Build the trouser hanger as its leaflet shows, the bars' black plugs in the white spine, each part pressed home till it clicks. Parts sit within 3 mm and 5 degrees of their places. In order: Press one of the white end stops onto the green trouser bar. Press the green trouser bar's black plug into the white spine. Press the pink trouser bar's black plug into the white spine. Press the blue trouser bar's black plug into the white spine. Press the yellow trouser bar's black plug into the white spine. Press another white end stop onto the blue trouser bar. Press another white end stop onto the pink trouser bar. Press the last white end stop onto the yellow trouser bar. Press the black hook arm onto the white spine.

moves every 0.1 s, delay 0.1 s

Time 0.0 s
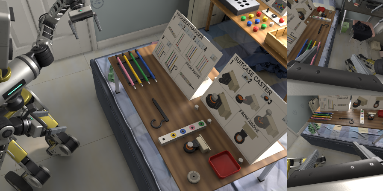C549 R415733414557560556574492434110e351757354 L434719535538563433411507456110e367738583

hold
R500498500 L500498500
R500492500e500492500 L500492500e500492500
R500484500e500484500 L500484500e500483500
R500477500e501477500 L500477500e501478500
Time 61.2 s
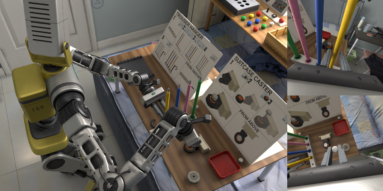C549 R553735393544588516534500406019e480715339 L528759439554531422418500443027e441761522

L497499504
L492499511
R500498504500499500500 L487496520
R501493512500496500500 L481491528
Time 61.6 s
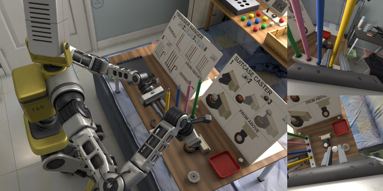C549 R553735393544588516534500406019e480715339 L526759441554531422418500443027e440761524

R502487523500493500500 L476486535e480499533
R502480534500490500500 L473480539e478495537
R502475541500488500500 L473477539e478492535
R502472547500486500500e534496535 L475476536
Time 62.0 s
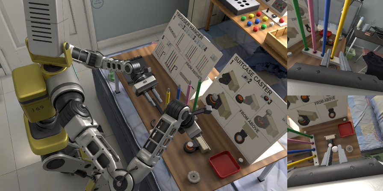C549 R553730402542588520543500410019e489722347 L517753455555531422418500443027e432761536

R502471550500485500500e531482533 L479479530
R502470550500484500500e527476531 L484483523
R502470550500484499500e523472530 L489489515
R503470549501485499500e520467530 L495494507
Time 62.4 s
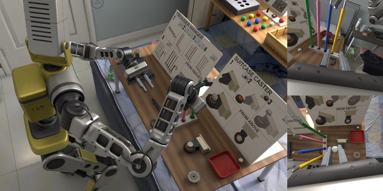C549 R554718423537589529561500421019e503716362 L508744468555531422418500443027e424758548

R503472546501486500500e517473532
R504477541501488500500
R505485535500491499500
R506493526500494499500
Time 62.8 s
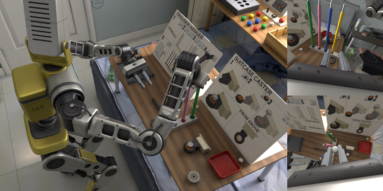C549 R555706442530588536576500435019e510705376 L506742470554531422418500443027e422756549

R506497517
R505500510
R504501505
R502502502
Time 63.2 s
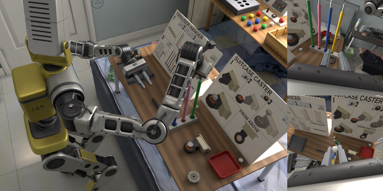C549 R557705451529588537580500440019e512703383 L506743470554531422418500443027e422757549

hold
hold
hold
hold
R504502505
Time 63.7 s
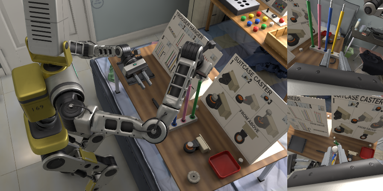C549 R558705451529588537580500440019e513703384 L506743470554531422418500443027e422757549

R508504510
R510507514
R509508513
R506507509
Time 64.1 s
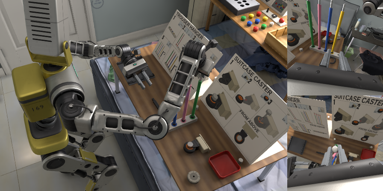C549 R561707456529588537580500440019e513703387 L506743470554531422418500443027e422757549

R503506504
hold
hold
hold
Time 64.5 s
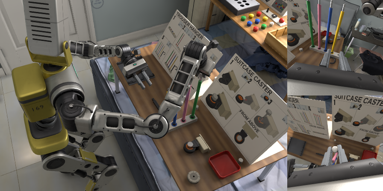C549 R562709457529588537580500440019e514704389 L506743470554531422418500443027e422757549

R500500500
R501501500
R501503500
R500505500
R500506500
R500506500
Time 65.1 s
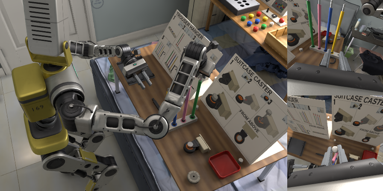C549 R562711457529588537580500440019e514704388 L506743470554531422418500443027e422757549

R500505500
R500505500
R500505500
R500506500
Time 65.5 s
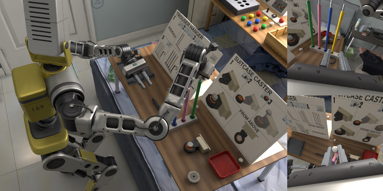C549 R562713457529588537580500440019e513705388 L506743470554531422418500443027e422757549

R500507500
R500509500
R500511500 L501501500
R500513500
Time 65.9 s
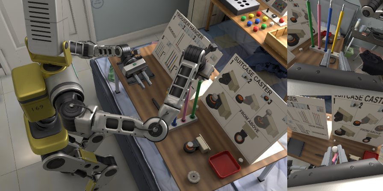C549 R562713457530587539580499439019e513706387 L506743470554531422418500443027e422756549

R501516500
R501518500
R501519500
R502501500500500501500
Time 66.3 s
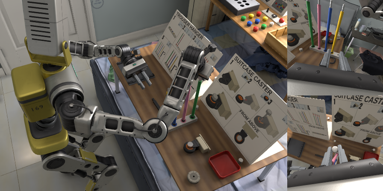C549 R562713457531586539580499440019e513707386 L506743470554531422418500443027e422757549

hold
hold
hold
hold
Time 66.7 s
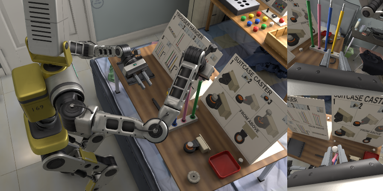C549 R562713457531587539580499440019e513707386 L506743470554531422418500443027e422757549

R500501500500500500500
R500501500500500500515
hold
hold
hold
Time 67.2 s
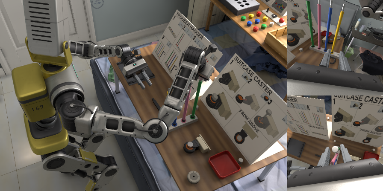C549 R563714457531587539580499440034e513707386 L506743470554531422418500443027e422757549

R499498499
R499494496500501500500
R499491490500502499500
R499495481500505499500
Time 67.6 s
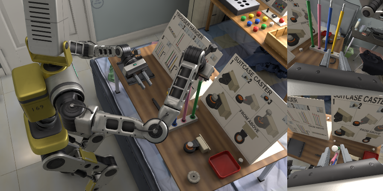C549 R562712456531587539579499439034e513707386 L507743470554531422418500443027e422757549

R500503472501508499500
R502515464502510498500
R504524458502512498500
R506530455501513498500
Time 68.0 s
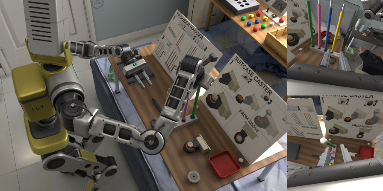C549 R563715443538585536571498430034e510709376 L506743470554531422418500443027e422757549

R508532456501513498500
R512534460501513498500
R518534464502512498500
R525535469501511498500
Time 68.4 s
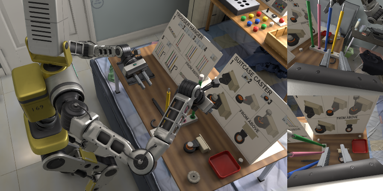C549 R567729426547583530556498417034e502715360 L506743470554531422418500443027e422757549

R531536472501510499500
R535537476501509499500
R536537477501508498500
R536537478501508498500
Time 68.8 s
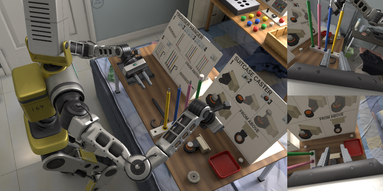C549 R581744414552582524544499410034e498719356 L506743470554531422418500443027e422757549

R537537477501508498500
R537537478501508498500
R535536478500509498500
R532534481500508498500
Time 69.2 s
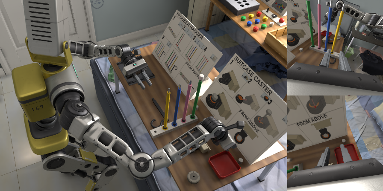C549 R596760404557580519533500405034e500724361 L506743470554531422418500443027e422757549

R528531484501506498500
R520526488501505499500
R513520493
R507513498500501499500
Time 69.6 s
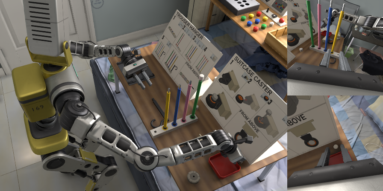C549 R606773398559579515524500403034e504728370 L507743470554531422418500443027e422757549

R503508500
hold
R500501500
hold
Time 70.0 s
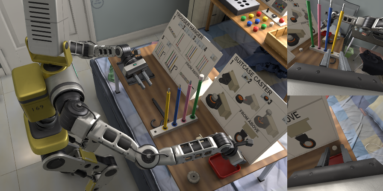C549 R608776398560579515524500403034e505729372 L506743470554531422418500443027e422757549

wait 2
R501505502
R502510503
R503515504
R504516504
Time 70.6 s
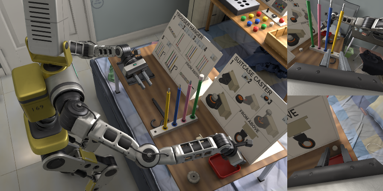C549 R608779398560579515524500403034e505730374 L506743470554531422418500443027e422757549

R504516503
R504514502
R503511501
R502508501
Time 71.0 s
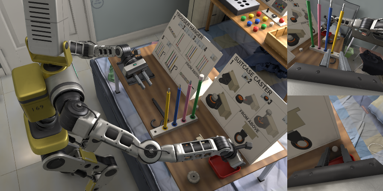C549 R610785399560579515524500403034e506731379 L506743470554531422418500443027e422757549

hold
hold
hold
R500502500500501500466
